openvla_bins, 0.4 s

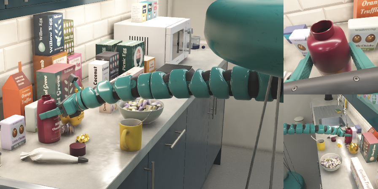R -335 63 1630, -91 30 27, 18 -30 94, 72. Camera 642, 2 -96 -29

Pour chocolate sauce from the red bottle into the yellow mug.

128 128 128 128 128 128 255
